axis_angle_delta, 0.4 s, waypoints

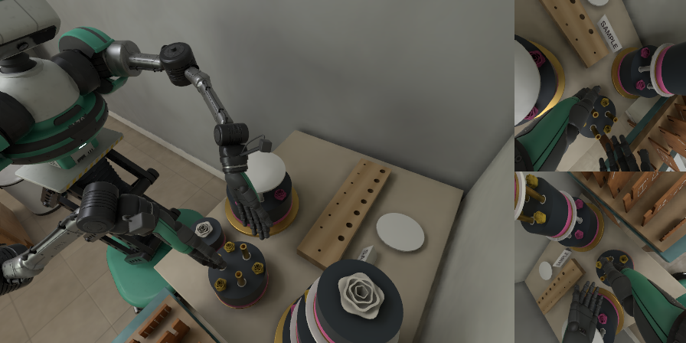R 622 -133 233, 40 85 -35, 26 -47 -84, 28, tips 56 104 74, 27 141 100, 4 153 102, -18 145 98, -39 121 88. L 648 -123 179, -4 -94 -34, -44 -28 85, 29, tips 55 -104 74, 26 -143 97, 4 -154 102, -18 -145 97, -40 -123 85. Base. Camera 852 -369 678, -32 62 -71, 93 35 -11

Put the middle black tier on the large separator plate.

right position: 0.4 -3.4 -1.5; rotation: -0.16 -0.29 -0.94 0.3; gripper: 2.8; thumb: 0.0 0.0 -0.1; index: 0.0 0.2 -0.3; middle: 0.0 0.0 0.0; ring: -0.1 0.0 0.0; little: -0.1 0.2 -0.3
left position: -0.1 0.0 0.1; gripper: 2.9; thumb: 0.1 0.0 0.0; middle: 0.0 0.1 0.0; ring: 0.0 0.0 0.0
base: 0.1 0.0 0.0
